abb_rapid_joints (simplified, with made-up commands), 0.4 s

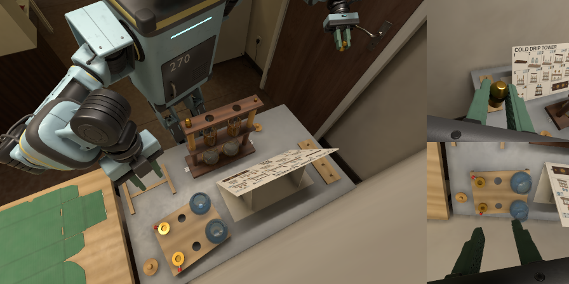R joints 74 68 -33 118 -94 115 -138, 398 -392 1149, 17 -1 -99, 1 100 -1, 38. L joints 68 97 -60 99 152 -42 106, 469 468 1146, 67 -62 -41, -70 -72 -7, 21. Torso joints 497. Base. Camera 627 -400 1604, -37 36 -86, 70 71 0
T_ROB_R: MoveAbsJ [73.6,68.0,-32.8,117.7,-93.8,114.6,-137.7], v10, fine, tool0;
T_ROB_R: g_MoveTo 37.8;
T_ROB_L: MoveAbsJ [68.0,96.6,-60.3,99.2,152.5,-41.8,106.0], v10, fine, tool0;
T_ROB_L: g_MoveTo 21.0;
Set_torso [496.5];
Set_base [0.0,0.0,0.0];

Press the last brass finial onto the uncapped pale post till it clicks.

T_ROB_R: MoveAbsJ [73.7,67.9,-32.8,117.9,-93.8,114.7,-137.5], v40, fine, tool0;
T_ROB_L: MoveAbsJ [68.0,96.6,-60.4,99.1,152.7,-42.0,105.8], v30, fine, tool0;
T_ROB_L: g_MoveTo 0.0;
Set_base [3.4,-9.9,1.6];
